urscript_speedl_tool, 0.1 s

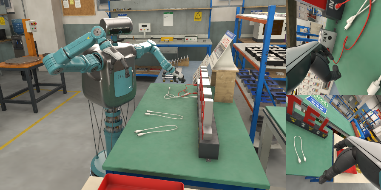R -133 303 1148, 0 100 0, 81 0 -58, 96, tips 15 -12 123, 21 106 124, 4 106 125. L 308 612 1932, 19 86 47, -92 0 38, 11, tips 17 -28 106, 17 -66 108, 7 -44 74. Base. Camera 675, -1 35 94, 100 3 0

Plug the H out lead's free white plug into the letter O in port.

speedl(in_tool([0.000, 0.000, 0.000, 0.00, 0.00, 0.00]), a=5) # right
rq_move(0) # right
set_thumb([0.000, 0.000, 0.000]) # right
set_index([0.000, 0.000, 0.000]) # right
set_middle([0.000, 0.000, 0.000]) # right
speedl(in_tool([0.000, 0.000, 0.000, 0.00, 0.00, 0.00]), a=5) # left
rq_move(225) # left
set_thumb([0.000, 0.000, 0.000]) # left
set_index([0.000, 0.000, 0.000]) # left
set_middle([0.000, 0.000, 0.000]) # left
set_base([0.044, -0.139, 0.33])
